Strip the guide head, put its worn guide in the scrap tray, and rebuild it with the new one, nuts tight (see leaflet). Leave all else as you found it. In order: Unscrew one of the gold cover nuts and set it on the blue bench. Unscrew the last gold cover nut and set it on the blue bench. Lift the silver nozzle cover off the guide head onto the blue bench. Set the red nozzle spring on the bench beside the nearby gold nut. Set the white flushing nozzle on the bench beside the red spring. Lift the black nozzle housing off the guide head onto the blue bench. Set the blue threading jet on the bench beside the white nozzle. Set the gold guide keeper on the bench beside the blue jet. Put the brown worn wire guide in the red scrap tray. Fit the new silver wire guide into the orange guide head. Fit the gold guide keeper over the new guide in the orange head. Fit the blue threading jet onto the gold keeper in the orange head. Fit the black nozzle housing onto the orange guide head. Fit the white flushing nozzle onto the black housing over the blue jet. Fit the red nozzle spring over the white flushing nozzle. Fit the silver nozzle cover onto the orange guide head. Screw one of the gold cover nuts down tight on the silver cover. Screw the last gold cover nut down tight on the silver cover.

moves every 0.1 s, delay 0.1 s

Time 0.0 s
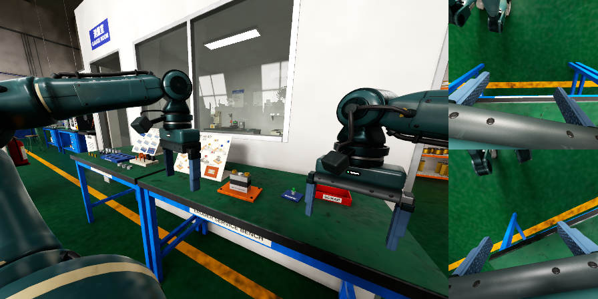C512 R557551315500600500429500571110e583509245 L474539341500600500430500571110e411501301 E545512

hold
B502500503
B506502511
B513504521
B520506532
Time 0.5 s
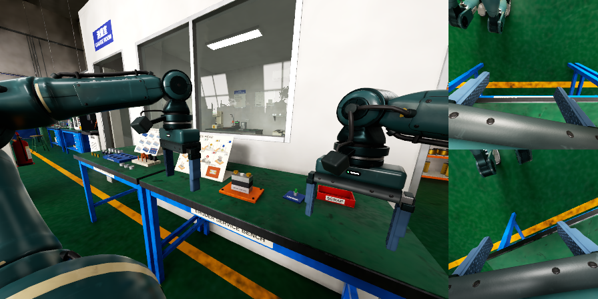C512 R557551315500600500429500571110e583509244 L474539341500600500430500571110e412501302 E545512

B527508543
B532510552
B536512560
B540513568
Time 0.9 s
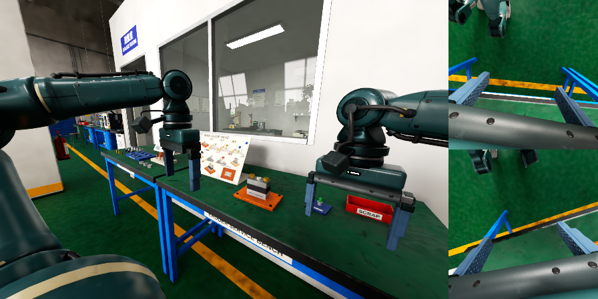C512 R557551315500600500429500571110e582509242 L474539341500600500430500571110e412501301 E545512

B544515574
B547516578
B549517580
B549517582
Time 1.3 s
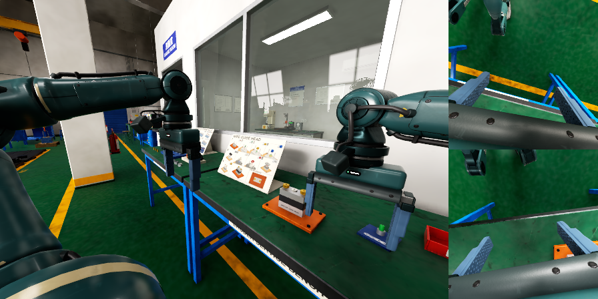C512 R557551315500600500429500571110e582509241 L474539341500600500430500571110e412501301 E545512

B548517582
B548516581
B546516577
B544515573
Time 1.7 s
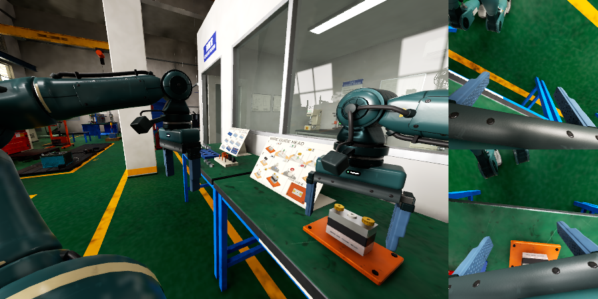C512 R557551315500600500429500571110e582509241 L474539341500600500430501571110e412501301 E545512

B540513566
B536511560
B530510551
B525508541
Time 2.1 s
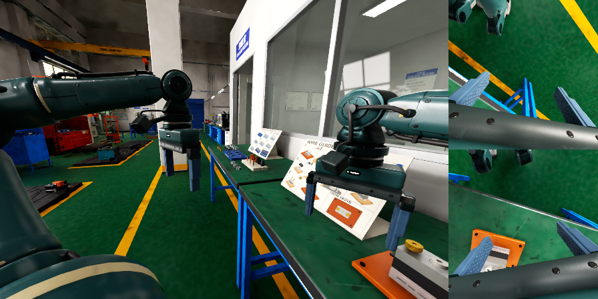C512 R557551315500600500429500571110e582509242 L474539341500600499430500571110e412501301 E545512

B519506531
B512503521
B506501510
hold
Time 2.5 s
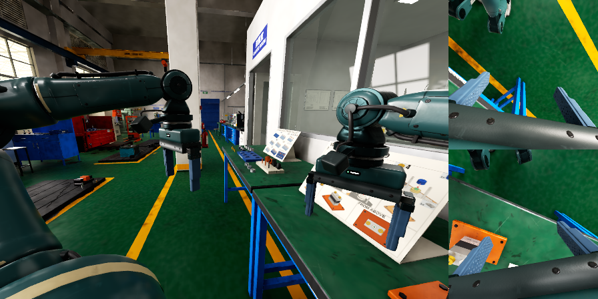C512 R557551315500600500429500571110e582509245 L474539340500600499430501571110e411501301 E545512

hold
hold
hold
hold
hold
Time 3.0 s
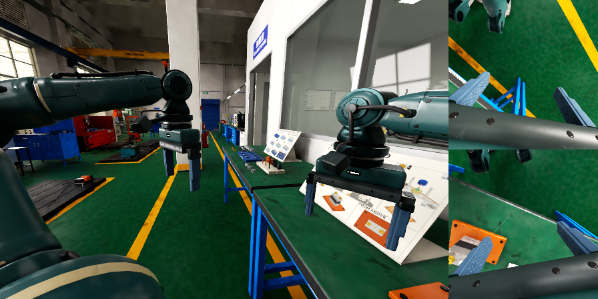C512 R557551315500600500429500571110e583509245 L474539341500600500430500571110e411501301 E545512

E489504
E465512
E433523
E399534
E372544
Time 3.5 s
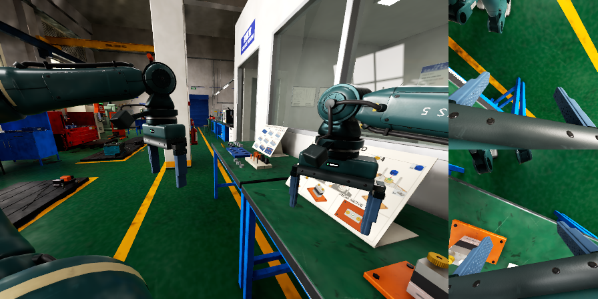C514 R547550321500600500422500562110e580508255 L462538337500600500422500563110e404500291 E539514

E353550
E345553
E348552
E363547
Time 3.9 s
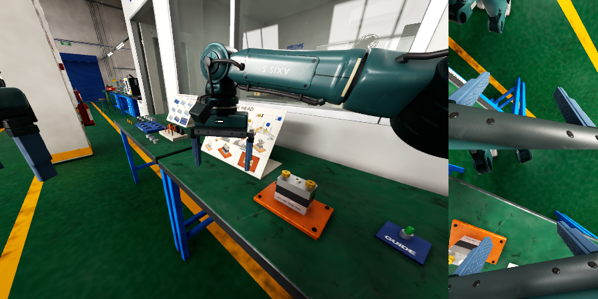C525 R490546332500600500400500510110e554504294 L410534299500600500401500511110e386496229 E506525

E388538
E421527
hold
hold
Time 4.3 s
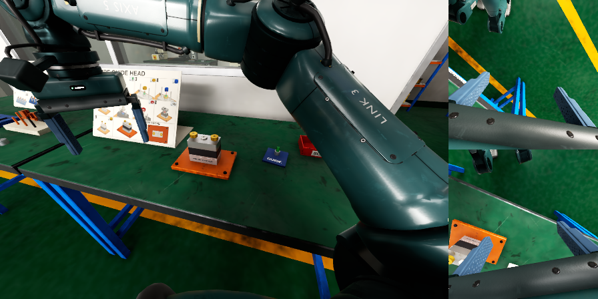C536 R441542314500600500409500459110e515501313 L387531246500600500409500460110e402493173 E476536

hold
hold
hold
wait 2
R504497507
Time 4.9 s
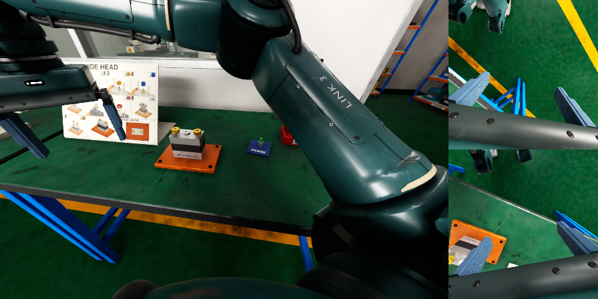C537 R435542310500600500412500453110e509501314 L387531238500600500412500453110e406492167 E472537

R508494515500502500500
R511494522500512500500
R512496524500525500500
R510498520500541500500
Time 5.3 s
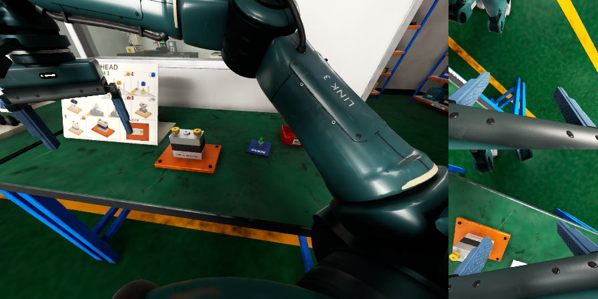C537 R437541314500600500411500455110e512500316 L387531238500600500412500453110e406492167 E472537

R507499514500552500500
R505499510500557500500e506490496
R505499510500558500500e506489495
R506499512500559500500e506490495
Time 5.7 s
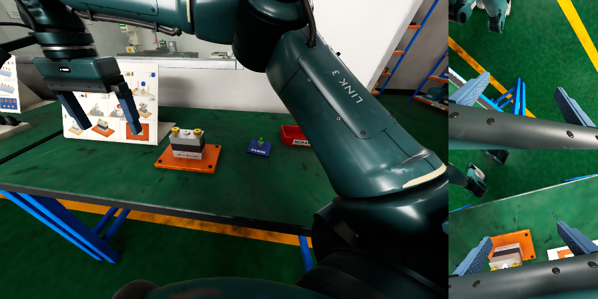C537 R441540322500600500401500515110e515498316 L387531238500600500412500453110e406492167 E472537

R506500513500559500460
R507500514500559500460
R507499514500558500460
R508499515500558501460
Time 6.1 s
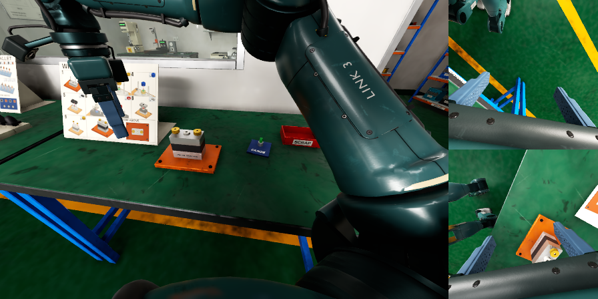C537 R444540327500600500456500590095e517494315 L387531238501600500412500453110e406492167 E472537

R508500516500558500460e505492494
R509500518500559500466e504492493
R509500518500559500500e503493494
R509500518500559500500e503495497
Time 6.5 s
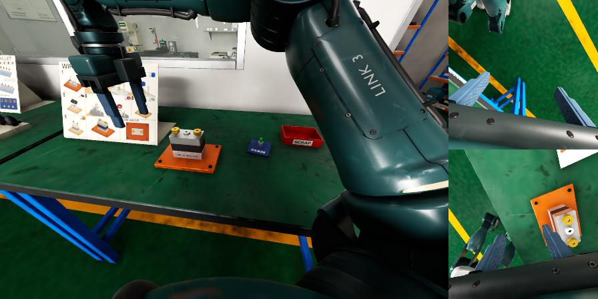C537 R447540334500600500539500592059e519491313 L387531238500600500412500453110e406492167 E472537

R509500517500558500500e503500502
R508500516500558500500e504503505
R508501515500558500500e503504505
R507501514500558500500e503504506
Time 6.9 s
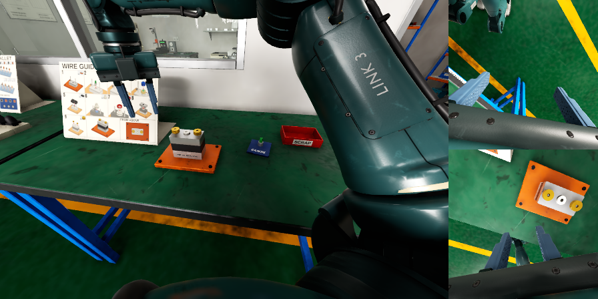C537 R451540341500600500595500531043e521491313 L387531238500600500412500453110e406492167 E472537

R506502512500559500500e503504505
R506502511500559500500e502504505
R506502511500559500500e502504505
R505501510500558500500e501503504
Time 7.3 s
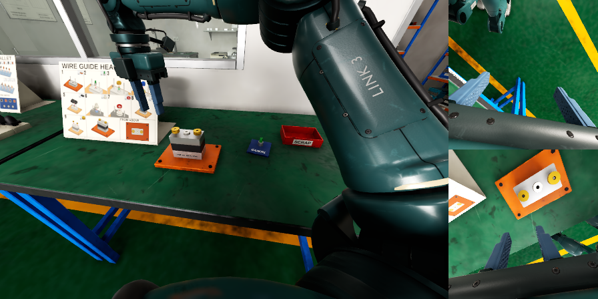C537 R454540347500600500586500449043e522492315 L387530238500600500412500453110e406492167 E472537

R505503511499556500500e502505505
R509507517499544500500e504507508
R513512525500530500500
R512517523500515500500
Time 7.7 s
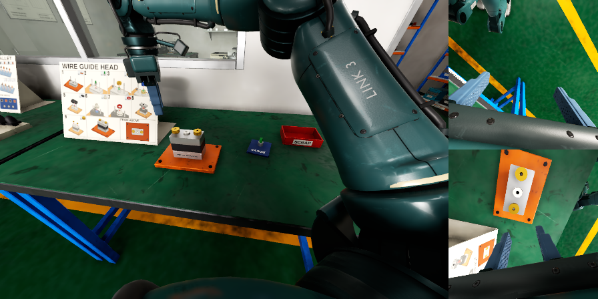C537 R456542352500600500527500404043e523495318 L387531238501600500412500453110e406492167 E472537

R508521516
R504514508
R501506502
hold
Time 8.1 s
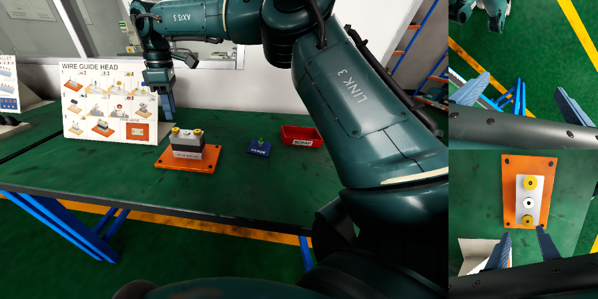C537 R460549359500600499513499401043e525498321 L387531238500600500412500453110e406492167 E472537

hold
R503508496501505500500
R505516492501509500500
R504522492500507500500
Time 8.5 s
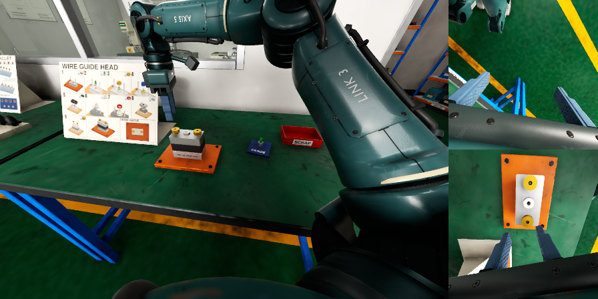C537 R460550359500600500511500401043e526497321 L387531238501600500412500453110e406492167 E472537

R502522496500503500500
R501519499
R500512500
R500506500
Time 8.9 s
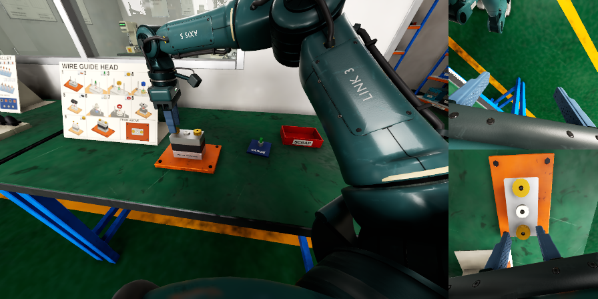C537 R462559357500600501505501400043e529498323 L387531238501600500412500453110e406492167 E472537

hold
R500500500
R499500499500500500460
R499500499500500500460
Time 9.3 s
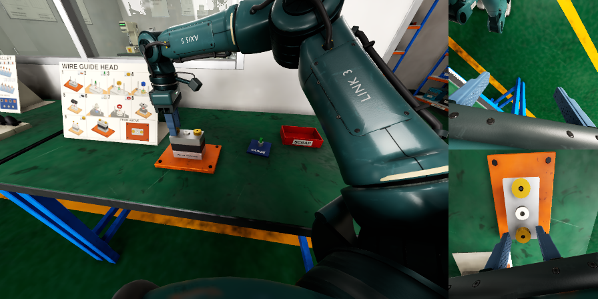C537 R462561357500600501505501400043e529498323 L387531238500600500412500453110e406492167 E472537

R500500500500500500460
hold
hold
hold
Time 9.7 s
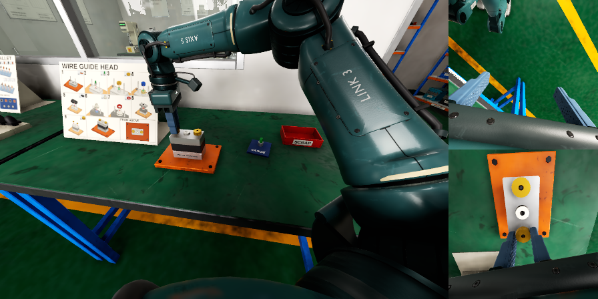C537 R461561357500600501505501400024e529498323 L387531238500600500412500453110e406492167 E472537

hold
hold
R500500499500475500500
R500500499500450500500
R500500499500439500500
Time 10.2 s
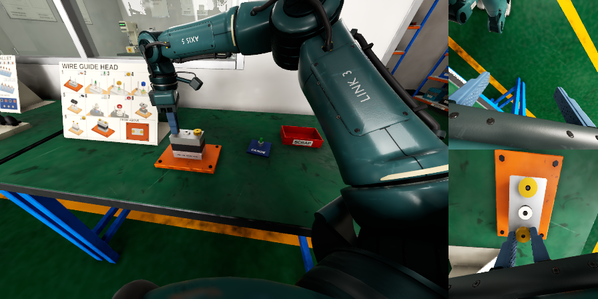C537 R461561357500600501517501401023e529499324 L387531238501600500412500453110e406492167 E472537

R500500499500438499500
R500500499500438499500
R500500499499438500500e503508505
R500500498499438500500
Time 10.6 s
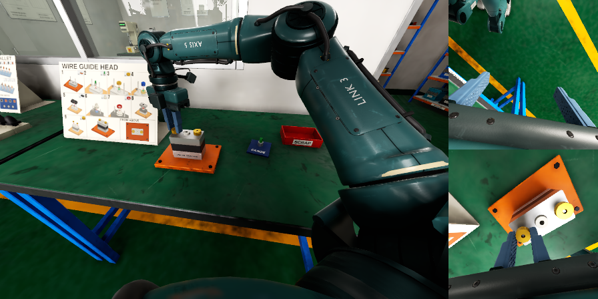C537 R461560357500600501592501461023e531503327 L387531238500600500412500453110e406492167 E472537

R500500498500438500500
R500500498500438500500
R500500498500438499500
R500500498500438499500
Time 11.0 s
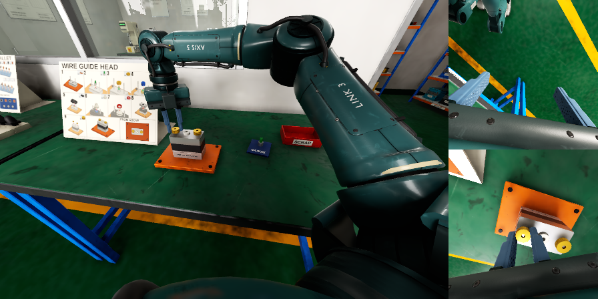C537 R462560357499600500588501547023e532507329 L387531238500600500412500453110e406492167 E472537

R499500498499438499500
R499500498499438499500e499506502
R499500498500438500500
R499500498500438500500
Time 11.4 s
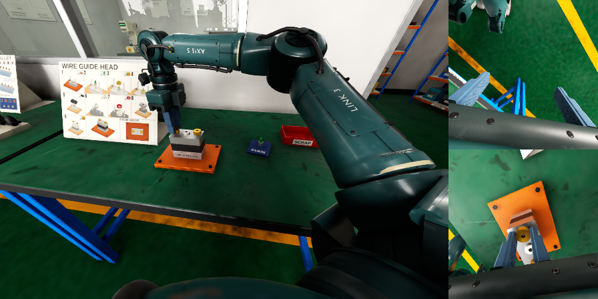C537 R462560357500600500518500598023e532511331 L387531238500600500412500453110e406492167 E472537

R499500498500437500500
R499500498500437500500
R499500497499438500500
R499500497499438500500e499505502
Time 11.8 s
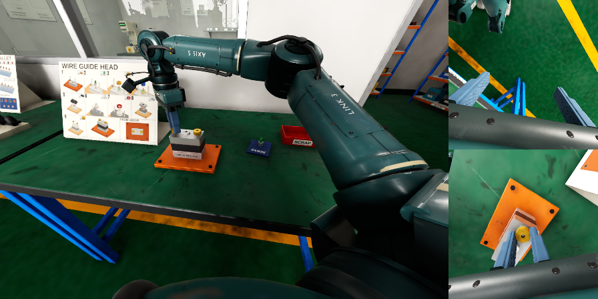C537 R462560357500600500434500575023e532514333 L387531238500600500412500453110e406492167 E472537

R499500497500438500500
R499500497500437500500
R499500497499438499500
R499500497499438499500
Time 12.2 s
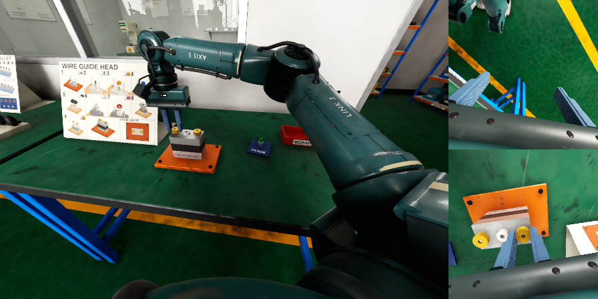C537 R462560357500600501400500496023e532516334 L387531238500600500412500453110e406492167 E472537

R499500497499442499510e499503500
R499500497499462500509
R499500499500485500500
hold
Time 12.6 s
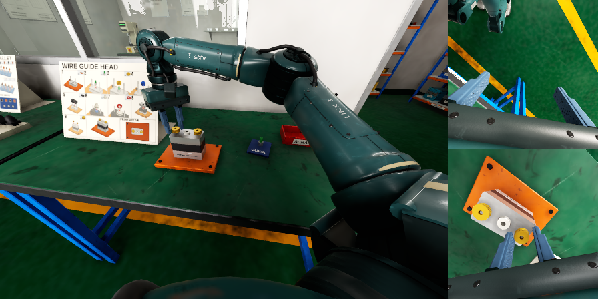C537 R461560356500600500424500435032e532518334 L387530238501600500412500453110e406492167 E472537

R500501500500505500500
R500500500500526500500
R501500500500548500500
R500500500500559500500
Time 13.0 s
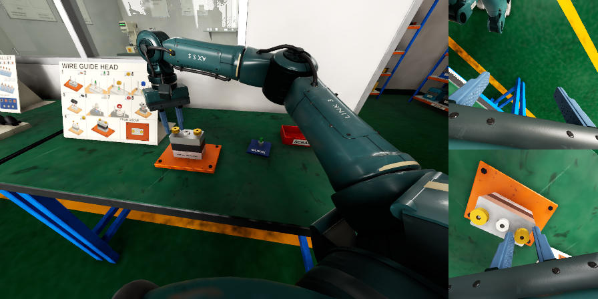C537 R461560356500600500416500446032e532518334 L387530238500600500412500453110e406492167 E472537

R500500500500561500500
R500499500500562500500
R500499500500562500500e499492497
R500500500500562500500
